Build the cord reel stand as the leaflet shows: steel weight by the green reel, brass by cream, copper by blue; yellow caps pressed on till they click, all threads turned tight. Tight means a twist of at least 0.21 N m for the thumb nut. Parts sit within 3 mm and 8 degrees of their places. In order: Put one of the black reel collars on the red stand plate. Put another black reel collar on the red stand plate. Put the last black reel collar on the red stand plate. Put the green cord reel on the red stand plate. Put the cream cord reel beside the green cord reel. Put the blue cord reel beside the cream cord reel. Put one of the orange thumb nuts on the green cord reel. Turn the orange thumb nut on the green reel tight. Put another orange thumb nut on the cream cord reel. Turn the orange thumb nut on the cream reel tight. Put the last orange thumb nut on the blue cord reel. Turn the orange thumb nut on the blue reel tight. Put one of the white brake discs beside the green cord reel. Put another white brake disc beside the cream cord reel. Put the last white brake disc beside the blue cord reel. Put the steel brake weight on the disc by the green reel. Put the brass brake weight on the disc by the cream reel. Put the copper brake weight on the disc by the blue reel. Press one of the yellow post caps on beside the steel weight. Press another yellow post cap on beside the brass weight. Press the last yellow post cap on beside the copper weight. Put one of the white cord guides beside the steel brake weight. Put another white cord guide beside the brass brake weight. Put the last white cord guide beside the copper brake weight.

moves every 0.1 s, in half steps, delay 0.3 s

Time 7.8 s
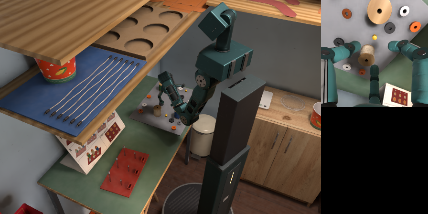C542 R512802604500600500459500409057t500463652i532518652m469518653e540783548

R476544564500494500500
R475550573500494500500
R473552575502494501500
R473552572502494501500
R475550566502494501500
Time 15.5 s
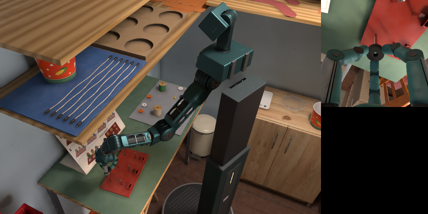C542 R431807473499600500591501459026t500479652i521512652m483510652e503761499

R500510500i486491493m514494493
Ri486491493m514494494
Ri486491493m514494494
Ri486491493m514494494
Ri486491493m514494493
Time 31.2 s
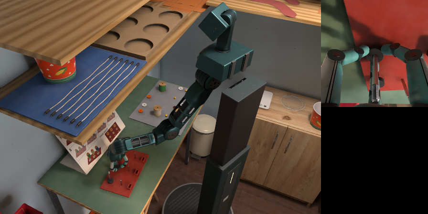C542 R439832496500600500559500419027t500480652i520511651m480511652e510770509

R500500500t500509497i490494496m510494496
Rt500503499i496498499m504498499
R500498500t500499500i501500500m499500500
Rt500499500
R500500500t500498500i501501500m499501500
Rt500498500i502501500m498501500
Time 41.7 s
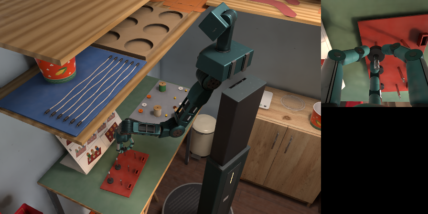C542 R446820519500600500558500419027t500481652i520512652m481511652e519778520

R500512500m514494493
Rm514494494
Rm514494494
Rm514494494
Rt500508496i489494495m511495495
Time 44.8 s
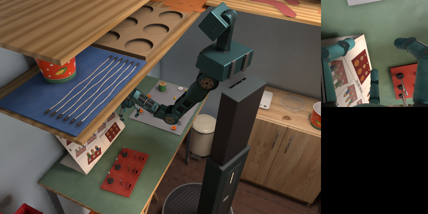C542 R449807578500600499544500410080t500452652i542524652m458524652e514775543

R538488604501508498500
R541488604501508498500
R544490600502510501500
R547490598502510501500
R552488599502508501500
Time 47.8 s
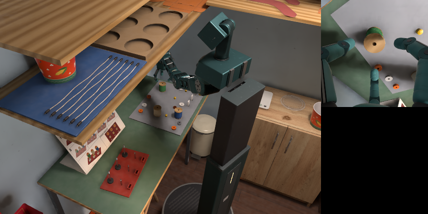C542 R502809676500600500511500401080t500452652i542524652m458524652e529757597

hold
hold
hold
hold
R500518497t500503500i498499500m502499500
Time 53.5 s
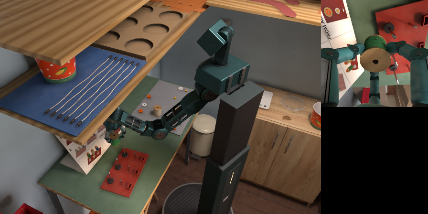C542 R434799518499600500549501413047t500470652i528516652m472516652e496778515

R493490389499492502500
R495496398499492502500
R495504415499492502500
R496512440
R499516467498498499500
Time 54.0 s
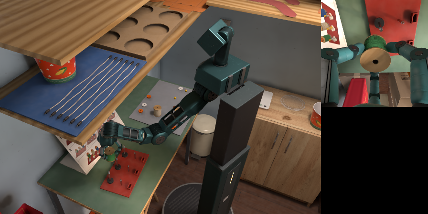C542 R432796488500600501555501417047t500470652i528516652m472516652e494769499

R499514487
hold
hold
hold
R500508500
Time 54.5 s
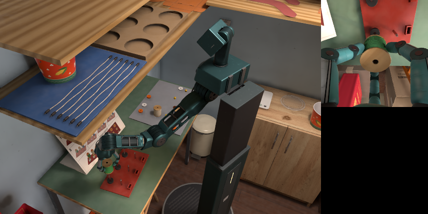C542 R431798474500600500558500419047t500470652i528516652m472516652e494764492

R501514498
R502516501
R500512500
R500506500
hold
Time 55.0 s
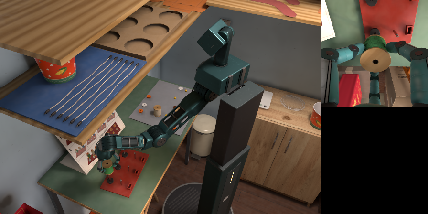C542 R431800474500600500558500419047t500470652i528516652m472516652e494765492

hold
R502516501
R502536501
R500554500
R500562500
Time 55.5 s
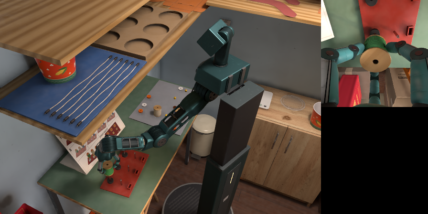C542 R431802474500600500558500419047t500470652i528516652m472516652e495766492

R500558500
R500548500
R500534500
R502522501
hold
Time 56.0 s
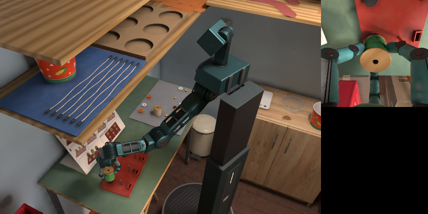C542 R431815474500600500558500419047t500470652i528516652m472516652e497769493

R500502500
hold
hold
Rt500512496i485491494m515491494
Rt500504499i495497499m505497499
Rt500499500i501500500m499500500
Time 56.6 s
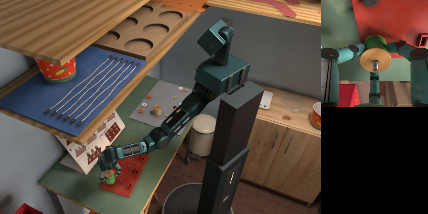C542 R431821474500600500558500419048t500470652i529517652m471517652e497770494

Rt500499500
R500500500t500498500i501501500m499501500
Rt500498500i502501500m498501500
Rt500493500i505503500m495503500
hold
R500492500t500497500i502501500m498501500
R500466500t500494500i505503500m495503500
R501442508t500490500i509505500m492505500
R510432534i507504500
R519438566500504500500t500494500
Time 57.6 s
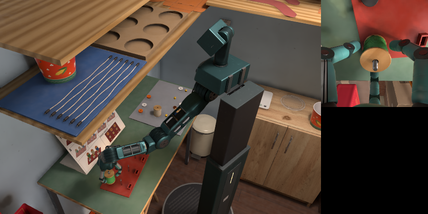C542 R431820474500600500558500419062t500462652i534520652m466520652e497770494

R526458590500506500500i502501500
R531480604500506500500
R532494609501506498500
R532502609501506498500
R533506608501506498500
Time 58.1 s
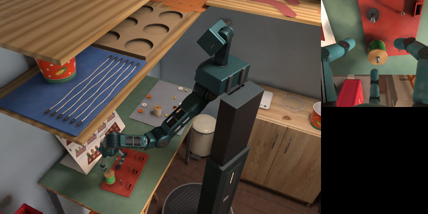C542 R434805486499600500557500418080t500451652i542524652m458524652e498775499

R535508609501506498500
R536508607501506498500
R536508607501506498500
R537506606501506498500
R541506604501506498500
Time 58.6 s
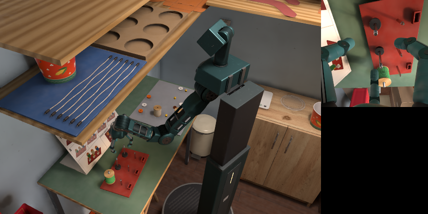C542 R442805512499600500552500415081t500451653i542524652m458524652e505786515

R542506602502506501500
R545508602502506501500
R548506601
R550506602501504498500
R552506599501506498500
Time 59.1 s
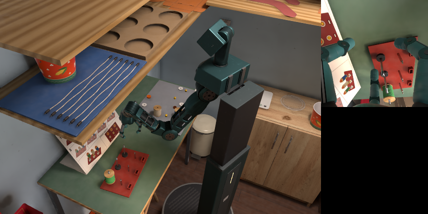C542 R454807543499600500547500412081t500451653i542524652m458524652e512793529

R553508597500506500500
R556506597502506501500
R560506595501506498500
R561506593501506498500
R562508592500506500500
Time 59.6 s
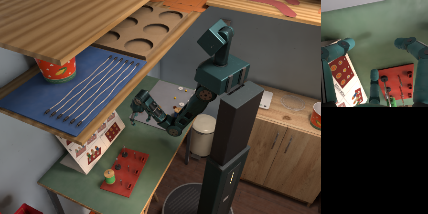C542 R467809570499600499543500410081t500451653i542524652m458524652e521797540

R561510590502506501500
R558512587503504500500
R552512575501504498500
R542512558501504498500
R526512536
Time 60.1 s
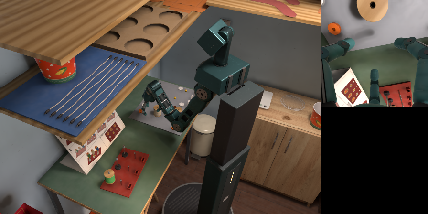C542 R484811595499600499538500408081t500451653i542524652m458524652e529798550

R513512519502502501500
R506508509
hold
hold
R498502499t500501500i499500500m501500500
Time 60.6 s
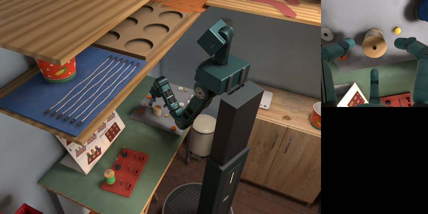C542 R493814608500600500536500407081t500451653i542524652m458524652e534798554

R500514500t500505500i496498500m504498500
R501528498
R501534498t500505500i496498500m504498500
R500532500t500505500i496498500m504498500
R500528500t500505500i496498500m504498500
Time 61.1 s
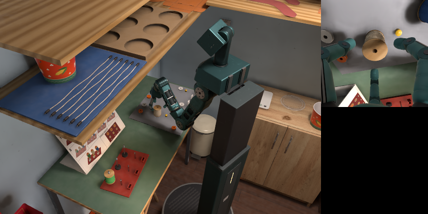C542 R494817609500600500535500406077t500454653i540523652m459523652e535799553

R500520500t500505500i496498500m504498500
Rt500505500i496498500m504498500
Rt500505500i496498500m504498500
Rt500505500i496498500m504498500
Rt500505500i496498500m504498500
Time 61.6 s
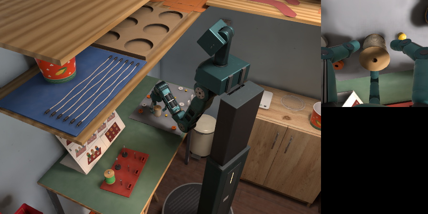C542 R494824609500600500535500406064t500461653i535520652m465520652e538800550

Rt500505500i496498500m504498500
Rt500505500i496498500m504498500
Rt500501500i496498500m504498500
Rt500504499i496497499m505497499
Rt500511496i488493495m512493495
Rt500517494i481489492m519489492
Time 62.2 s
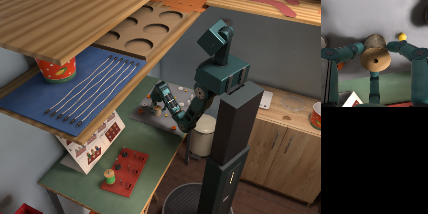C542 R494824609500600500535500406050t500468653i529517653m470517653e538800550

Rt500517493i480488491m521488491
R500500500
R498488496
R495470494500498500500
R482452477500496500500
R461444452500490500500
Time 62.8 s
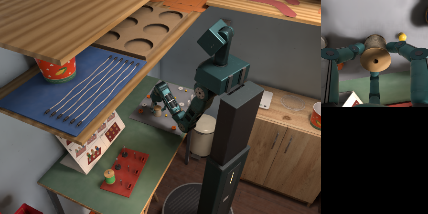C542 R494824609500600500535500406047t500470652i528516652m472516652e538800550

R444448430500488500500
R437458420500486500500
R436468414498484499500
R436474412498484499500
R437478410500486500500
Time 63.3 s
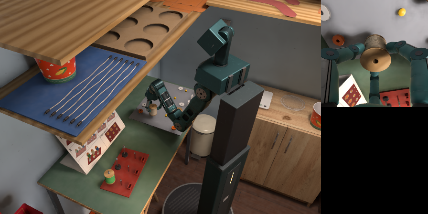C542 R485811597499600501542501409047t500470652i528516652m472516652e532798551

R438482408499486502500
R442484406497486500500
R444484403498486499500
R447482403500486500500
R451482401499486502500
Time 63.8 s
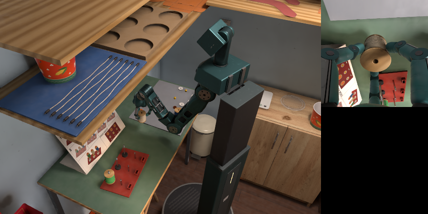C542 R468805573500600501554501416047t500470652i528516652m472516652e521796543

R454484400497486500500
R458484398498484499500
R460482398500484500500
R463482397499486502500
R464482395499486502500
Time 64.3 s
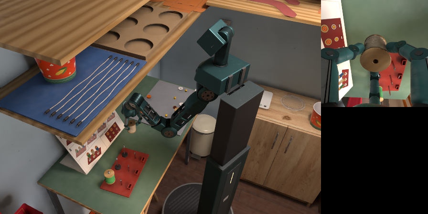C542 R454801546500600500565500424047t500470652i528516652m472516652e511792533

R468482393500484500500
R470484395500482500500
R472488396497484500500
R475496405497486500500
R480504419499486502500
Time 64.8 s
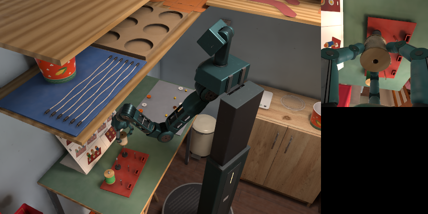C542 R444796518500600501575501434047t500471652i528516652m472516652e504786518

R487510443499490502500
R492514470
R497512488500498500500
R500506497500498500500
hold
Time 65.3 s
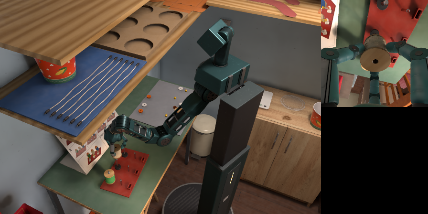C542 R439797497500600500582500443047t500471652i528516652m472516652e501781507

hold
R500508500
R498516499
R500518500
R500514500
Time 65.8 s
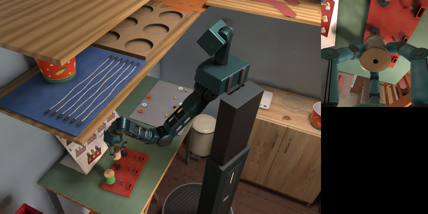C542 R439798496500600500583500444047t500471652i528516652m472516652e501781507

R500508500
hold
hold
R500516500
R500536500
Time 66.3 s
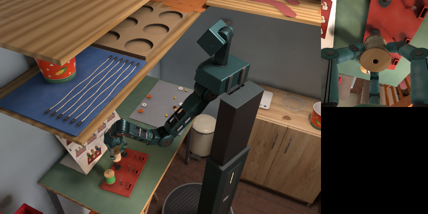C542 R438802496500600500583500444047t500471652i528516652m472516652e503782507

R502552501
R500560500
R500558500
R500548500
R500534500
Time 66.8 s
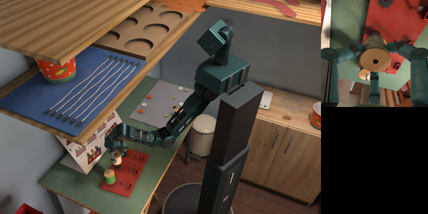C542 R438809496500600500583500444047t500470652i528516652m472516652e505785508

R500522500
R500510500
hold
hold
Rt500508498i490494497m511494497
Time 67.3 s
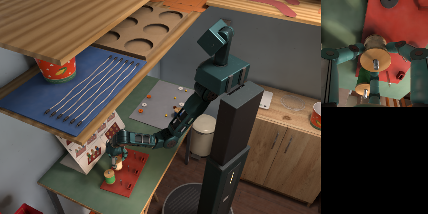C542 R438820496500600500583500444047t500471652i528516652m472516652e509788510

Rt500501500i499500500m501500500
Rt500499500i501500500m499500500
Rt500499500i501501500m499501500
Rt500498500i501501500m499501500
R500500500t500498500i502501500m498501500
Rt500493500i505503500m495503500
Rt500497500i501501500m499500500
R500482500t500494500i504502500m496502500
R500456500t500491500i508504500m493504500
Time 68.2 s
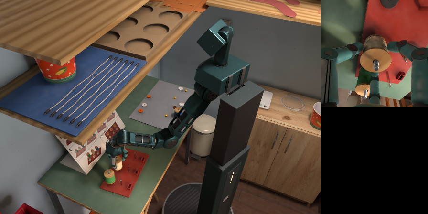C542 R438821496500600500583500444053t500467653i531518652m469518652e509788510

R508436516t500489500i510506500m491505500
R524432539500502500500t500492500i507504500
R540446564500504500500
R552468582500506500500
R556486590500506497500
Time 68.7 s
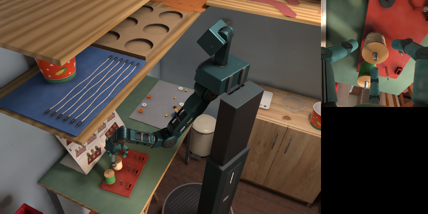C542 R439813497499600500583501444073t500455653i539523652m461522653e507787509

R557498593500508497500
R555504591501512498500
R558506591501514498500
R559506589501514498500
R559508589501516498500
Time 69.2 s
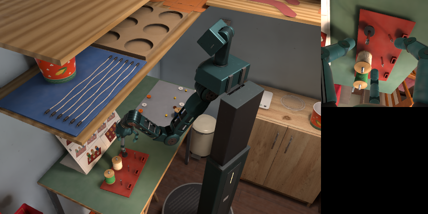C542 R452804518499600499580500439081t500452653i542524652m458524652e513792519

R559508589501518498500
R563508587501520498500
R564506586501522498500
R565506584503522500500
R566506582503524500500
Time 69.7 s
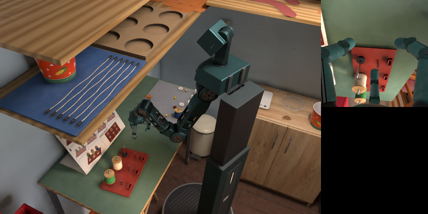C542 R466806540499600499571500430081t500452653i542524652m458524652e524798530

R569506582501526498500
R572506579501528498500
R573506577500528500500
R574506575501528498500
R577506575501530498500
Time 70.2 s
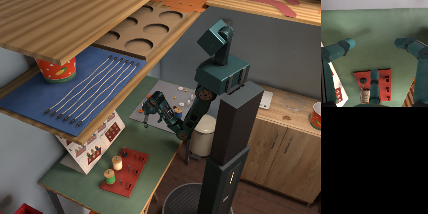C542 R486808564500600500553500415081t500452653i542524652m458524652e535802537

R579508572503530500500
R580508570503530500500
R580508567501530498500
R578510563501528498500
R568512556501524498500
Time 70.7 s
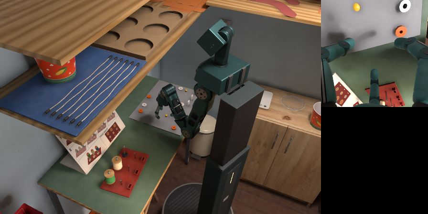C542 R506810585499600499528500404081t500452653i542524652m458524652e543803541

R558514547501520498500
R540514534501514498500
R523512519
R510508510501502498500
hold
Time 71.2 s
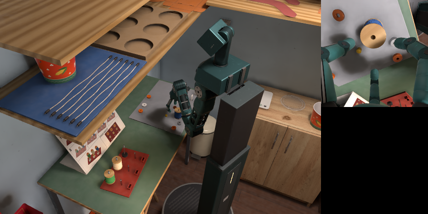C542 R526813600499600499505500400081t500452653i542524652m458524652e548803544

hold
R500504500t500501500i499500500m501500500
R500516500t500505500i496498500m504498500
R500530500
R500536500t500505500i496498500m504497500
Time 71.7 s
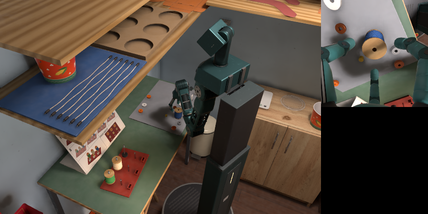C542 R529814603500600500502500400081t500452653i542524652m458524652e549803543

R500534500t500505500i496498500m504497500
R500526500t500505500i496498500m504497500
R500518500t500506500i496498500m504497500
R500510500t500506500i496498500m504497500
Rt500506500i496498500m504497500
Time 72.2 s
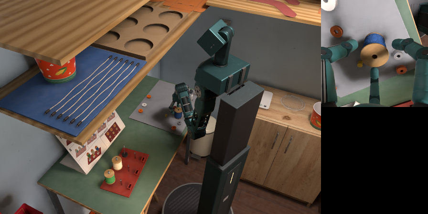C542 R529821603500600500502500400070t500458653i538522652m463522653e552804539

Rt500506500i496498500m504497500
Rt500506500i496498500m504497500
Rt500506500i496498500m504497500
Rt500501500i496498500m501500500
Rt500502499i499499500m502499499
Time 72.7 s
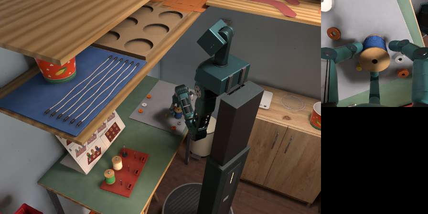C542 R529824603500600500502500400054t500467653i532519652m469518653e553804537

Rt500509497i491495497m510494497
Rt500515494i484491494m518490493
Rt500518493i479488491m522487491
hold
hold
R490486493500498500500
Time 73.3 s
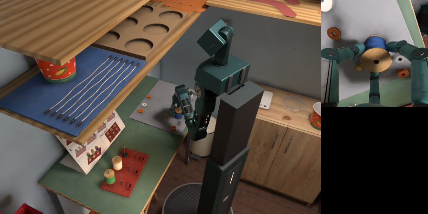C542 R529824603500600500502500400048t500471652i529517652m471517652e553804537

R476474485500492500500
R452468471500484500500
R432468458500476500500
R419470449500470500500
R416472442500468500500
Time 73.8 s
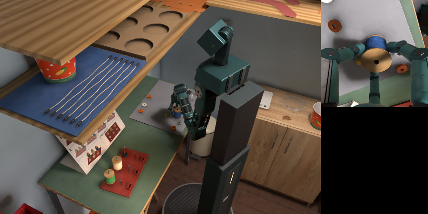C542 R526821601500600500506500400047t500471652i529517652m472516652e552804538

R416474439499468502500
R417476440499468502500
R420478437499468502500
R419478434497468500500
R421478431497470500500
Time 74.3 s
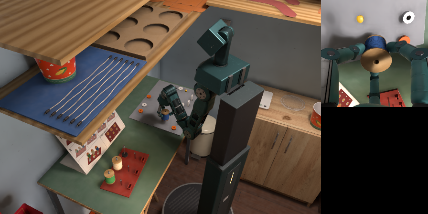C542 R504813586500600501533501405047t500471652i529517652m472516652e545803540

R424478428499470502500
R427478427499470502500
R429478424499472502500
R433478422499474502500
R434478420497476500500
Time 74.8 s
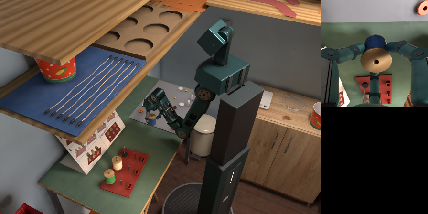C542 R485808570500600501556501417047t500471652i529517652m472516652e534801539

R437476420498476499500
R438476418500476500500
R439476417499478502500
R442476416499480502500
R445480416499482502500
